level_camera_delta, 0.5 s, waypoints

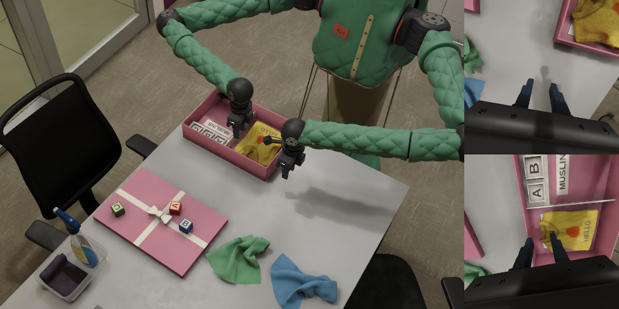R 37 1412 1204, 0 100 0, 44 0 90, 34. L 203 1411 1026, 0 100 0, 55 0 84, 33. Base. Camera 2324, 1 79 61, 100 -1 0

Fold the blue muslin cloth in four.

R523499406500463500495 L516499375499496500496 B500500500
